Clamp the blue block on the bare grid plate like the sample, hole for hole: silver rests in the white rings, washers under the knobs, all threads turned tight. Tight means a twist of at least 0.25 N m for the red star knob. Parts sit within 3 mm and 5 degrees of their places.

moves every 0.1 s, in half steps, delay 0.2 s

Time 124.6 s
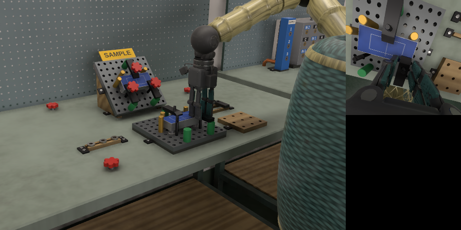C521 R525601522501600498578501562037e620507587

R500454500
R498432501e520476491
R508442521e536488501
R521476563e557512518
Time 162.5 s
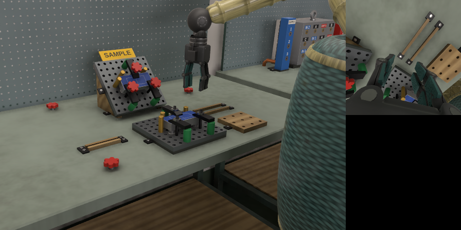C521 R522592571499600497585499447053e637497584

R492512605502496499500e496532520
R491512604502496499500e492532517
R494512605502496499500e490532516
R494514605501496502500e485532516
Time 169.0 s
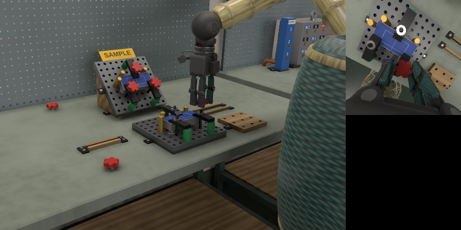C521 R525591522501600499559501581037e623499583

R500500500
hold
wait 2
R500500500501500502500
R502502499
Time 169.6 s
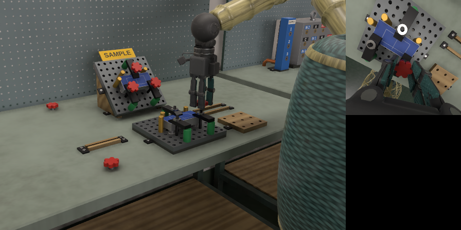C521 R525592522501600498559501581037e623499583

R502504499503500501500
R501504497
R501504497
R500506500
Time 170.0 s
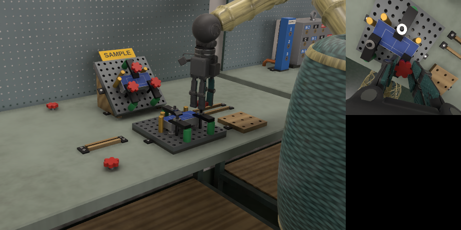C521 R525593522500600499559500581037e623499583

R500508500
R500508500
R499506498
hold
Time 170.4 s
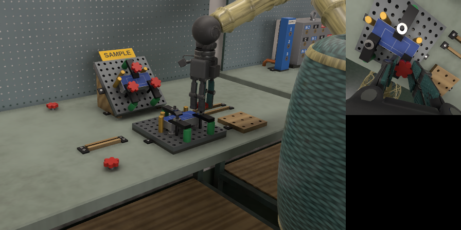C521 R525594522500600499559500581037e622499583

hold
hold
R500504500500508500500
R500504500500544500500
R499504498500584500500e502462475
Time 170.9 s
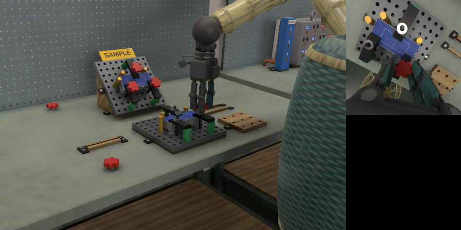C521 R525595522500600499559500581037e622499583

R499504498500602500500
R499504498500600500500e498452463
R501504497500576500500
R499504498500550500500
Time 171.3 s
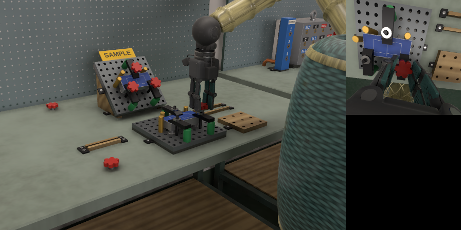C521 R525595522500600499591500541037e622492578

R501504497500538500500
R499504498500536500500e498484486
R499504498500536500500
R501504497500540500500
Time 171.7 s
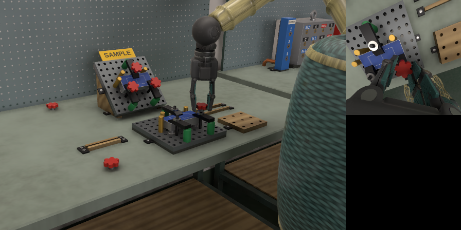C521 R525595522500600499600500501037e622485573

R501504497500564500500e496466467
R501504497500590500500
R501504497500602500500e489444439
R501504497500606500500
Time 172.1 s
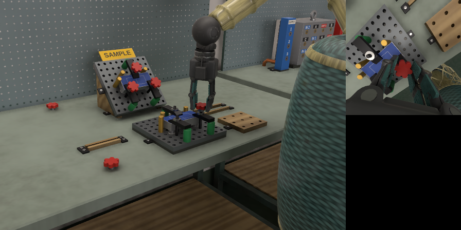C521 R525595522500600499593500462037e621480568

R501504497500608500500e484444424
R501504497501608497500
R501502497499606498500
R501502497499606498500e476450412
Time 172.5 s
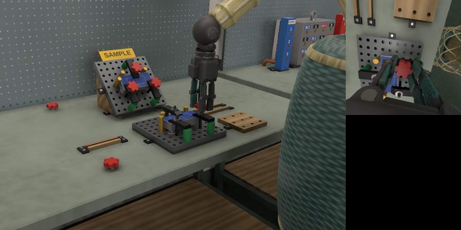C521 R525595522499600499549500413037e619468553

R503502496501606497500
R503502496499602498500e474462411
R503502496499578498500
R503502496499550498500
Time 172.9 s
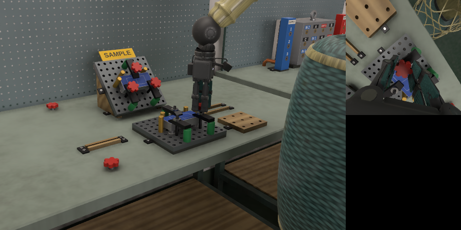C521 R525595522499600499462499408037e614457534

R503502496499538498500
R503502496499536498500e489494472
R503502496499534498500
R503502496499540498500
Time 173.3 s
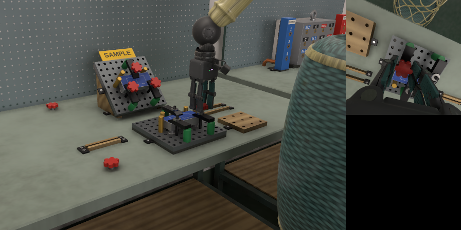C521 R525595522499600500425499434037e611452522

R503502496499564498500
R504502494499584498500
R502502495499560498500e480492452
hold
